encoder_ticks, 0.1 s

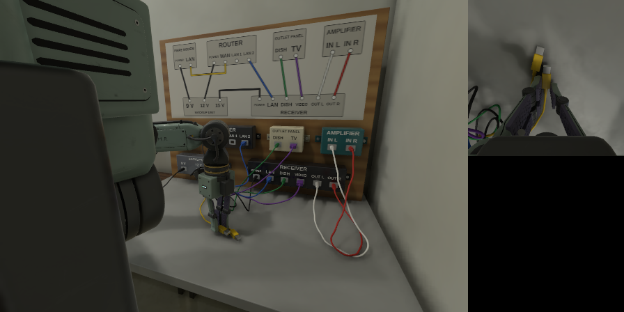R joints -70 91 85 139 -94 -93 43, 543 7 807, 0 1 -100, -93 38 1, 14. Torso joints 608. Base. Camera 80 -220 1130, 90 35 -25, 35 -94 -2
1248,3088,3019,3631,977,994,2541,14,608,0,0,2048

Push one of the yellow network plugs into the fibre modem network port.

1234,3116,2944,3601,903,960,2509,4,608,0,0,2048
